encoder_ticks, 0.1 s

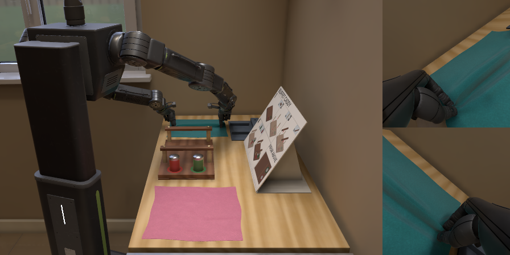R joints 58 35 -90 32 125 -27 -44, 629 -354 13, -2 6 -100, 96 29 -1, 0, tips 12 33 105, 14 43 106, 5 37 54, -8 34 49, -18 34 44. L joints 46 -9 -76 45 9 -49 87, 562 -130 13, 3 -27 -96, -99 -13 1, 0, tips 14 -29 105, 14 -41 105, 6 -37 54, -8 -34 48, -18 -34 44. Torso joints 827. Base. Camera -1010 -790 700, 87 32 -38, 33 -94 -2
2707,2443,1019,2413,3472,1736,1543,0,12,33,105,14,43,106,5,37,54,-8,34,49,-18,34,44,2570,1942,1179,2562,2148,1494,3036,0,14,-29,105,14,-41,105,6,-37,54,-8,-34,48,-18,-34,44,827,0,0,2048

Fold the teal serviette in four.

2711,2452,1011,2429,3466,1741,1556,0,14,53,97,17,23,97,5,37,53,-8,35,48,-18,35,43,2571,1943,1180,2565,2149,1490,3035,0,15,-51,97,18,-23,96,6,-37,53,-8,-35,48,-18,-34,44,826,0,0,2048
